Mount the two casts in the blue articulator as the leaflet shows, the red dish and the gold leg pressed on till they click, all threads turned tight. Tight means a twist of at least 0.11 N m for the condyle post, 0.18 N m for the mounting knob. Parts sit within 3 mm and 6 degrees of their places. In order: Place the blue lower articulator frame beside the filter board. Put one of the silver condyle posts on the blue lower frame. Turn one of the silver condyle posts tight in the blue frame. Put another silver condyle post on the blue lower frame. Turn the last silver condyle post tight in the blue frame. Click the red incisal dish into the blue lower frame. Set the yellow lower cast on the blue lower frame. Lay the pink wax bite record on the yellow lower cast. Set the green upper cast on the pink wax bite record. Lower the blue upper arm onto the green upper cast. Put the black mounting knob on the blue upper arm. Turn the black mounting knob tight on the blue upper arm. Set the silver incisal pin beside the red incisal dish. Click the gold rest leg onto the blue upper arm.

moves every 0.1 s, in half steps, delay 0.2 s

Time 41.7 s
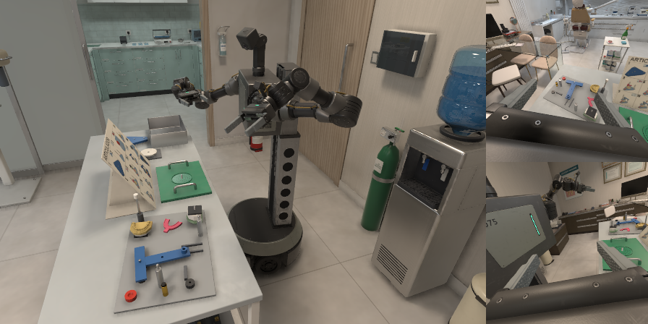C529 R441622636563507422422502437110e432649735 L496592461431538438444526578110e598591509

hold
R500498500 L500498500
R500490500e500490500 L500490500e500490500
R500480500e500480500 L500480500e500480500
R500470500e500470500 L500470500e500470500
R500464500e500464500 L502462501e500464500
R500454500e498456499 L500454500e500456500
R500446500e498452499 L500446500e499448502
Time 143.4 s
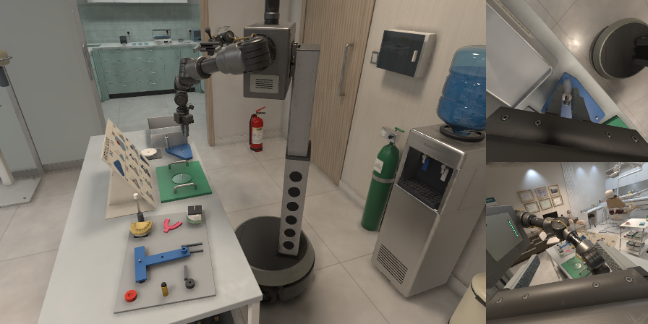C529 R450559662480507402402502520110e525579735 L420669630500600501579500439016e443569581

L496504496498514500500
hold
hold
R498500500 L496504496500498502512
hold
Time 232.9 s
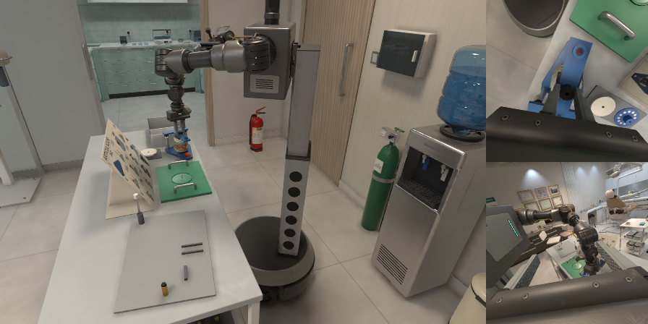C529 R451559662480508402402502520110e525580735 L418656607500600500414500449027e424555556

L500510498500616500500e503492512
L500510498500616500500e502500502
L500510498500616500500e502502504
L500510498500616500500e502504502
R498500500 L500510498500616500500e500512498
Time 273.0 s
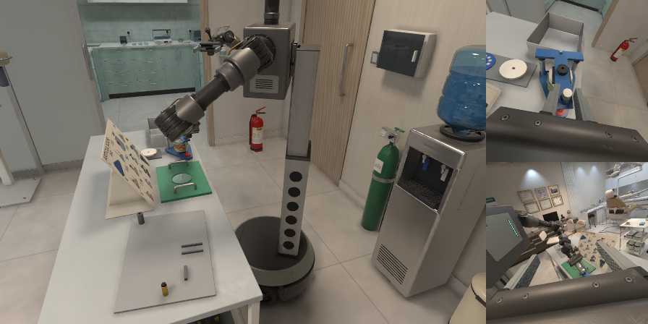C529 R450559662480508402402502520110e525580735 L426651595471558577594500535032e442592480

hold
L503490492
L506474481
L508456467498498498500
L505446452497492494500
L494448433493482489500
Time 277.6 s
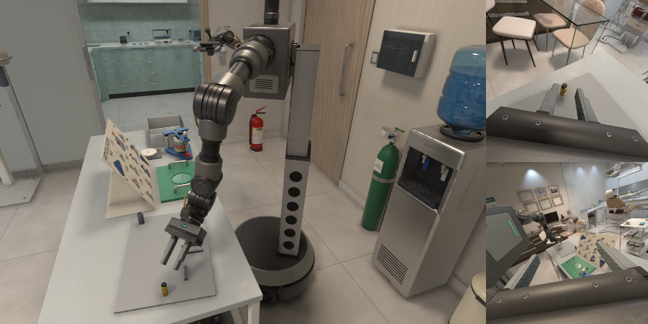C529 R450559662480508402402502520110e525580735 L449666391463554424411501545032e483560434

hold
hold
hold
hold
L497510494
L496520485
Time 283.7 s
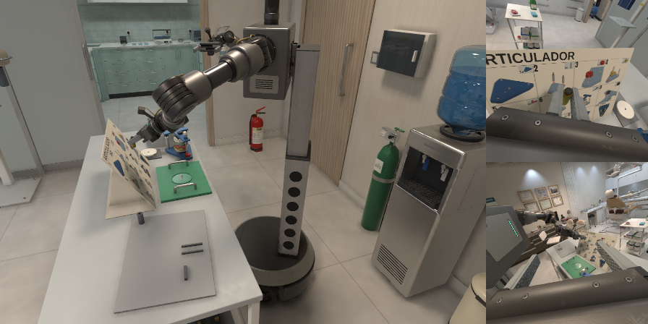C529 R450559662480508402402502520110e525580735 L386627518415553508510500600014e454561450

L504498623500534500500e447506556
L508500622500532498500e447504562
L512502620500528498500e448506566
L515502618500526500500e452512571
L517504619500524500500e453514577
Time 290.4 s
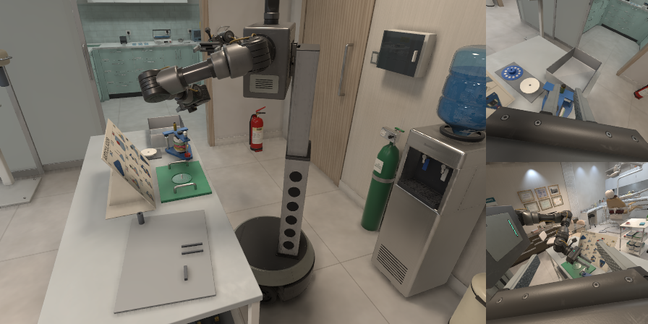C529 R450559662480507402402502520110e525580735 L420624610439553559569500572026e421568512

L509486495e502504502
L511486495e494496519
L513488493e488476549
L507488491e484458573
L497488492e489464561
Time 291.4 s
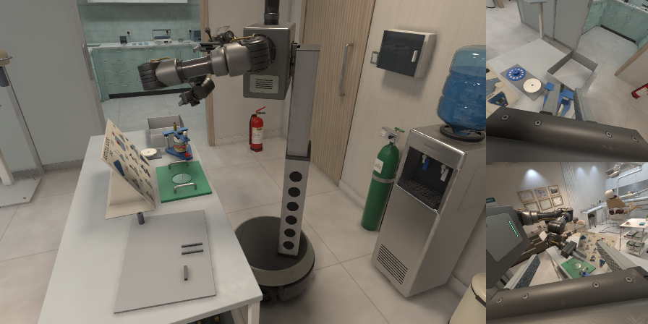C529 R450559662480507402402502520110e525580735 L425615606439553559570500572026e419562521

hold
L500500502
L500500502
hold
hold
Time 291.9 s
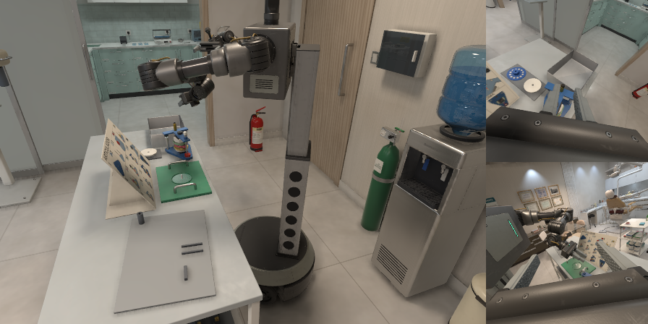C529 R450559662480507402402502520110e525580735 L425615606439553559569500572026e419561521

hold
hold
hold
hold
hold
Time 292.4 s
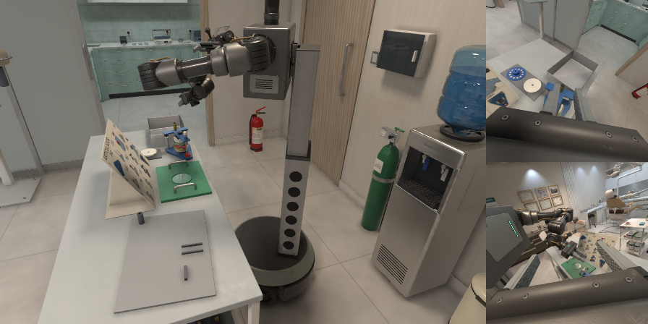C529 R450559662480508402402502520110e525580735 L425615606439553559570500572026e419561522

hold
hold
hold
hold
hold
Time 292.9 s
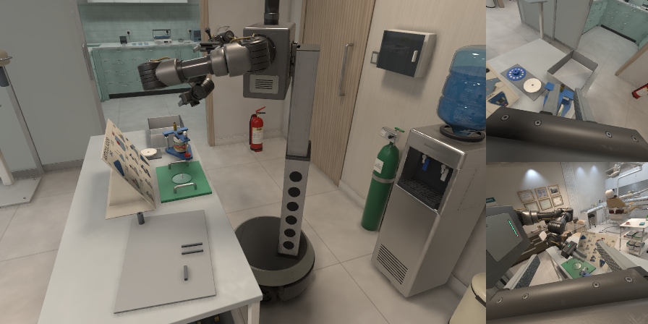C529 R450559662480508402402502520110e525580735 L425615606439553559570500572026e419561522

done
